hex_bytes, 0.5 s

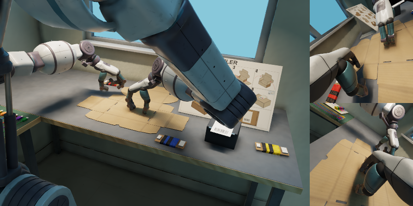R -53 552 1049, 0 100 0, -86 0 51, 50, tips 22 21 153, 30 91 154, 6 93 154. L -200 540 1233, 11 99 2, -98 11 -19, 27, tips 24 -25 134, 25 -91 135, 8 -54 93. Base. Camera 575, 2 44 90, 100 -5 0

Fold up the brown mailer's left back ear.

800800800800800800B4E8028477FA8007C77F67FF7EE8018057FB80C800800800C70800800800800800800800800800800800800
